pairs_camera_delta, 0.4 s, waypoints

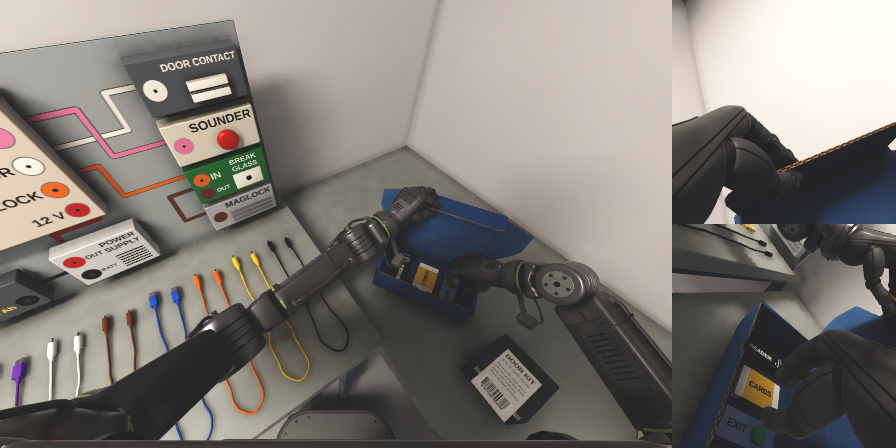R 288 138 600, -6 51 86, -75 -58 30, 29, tips 13 19 104, 17 60 105, 3 60 105, -10 61 102, -23 62 92. L 224 -44 583, 84 -6 54, -24 85 47, 0, tips 14 -30 104, 18 -42 105, 4 -43 104, -11 -43 103, -24 -41 92. Base. Head 0 50. Camera 666, 0 -64 -77

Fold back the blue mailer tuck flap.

R: position x=+30 y=+5 z=-17 rotation rx=+0.0 ry=-2.2 rz=+20.2 grip=+1 thumb thumb_x=+0 thumb_y=+0 thumb_z=+0 index index_x=+0 index_y=-1 index_z=+0 middle middle_x=+0 middle_y=+0 middle_z=+0 ring ring_x=+0 ring_y=+0 ring_z=+0 little little_x=+0 little_y=+1 little_z=+0 | L: position x=-10 y=-17 z=-51 rotation rx=-18.6 ry=-6.9 rz=+5.7 grip=+7 thumb thumb_x=+0 thumb_y=+5 thumb_z=+0 index index_x=+0 index_y=-5 index_z=+0 middle middle_x=+0 middle_y=-6 middle_z=+0 ring ring_x=+0 ring_y=-6 ring_z=+0 little little_x=+0 little_y=-6 little_z=-1 | base forward=+0 left=+0 turn_left=+0.1
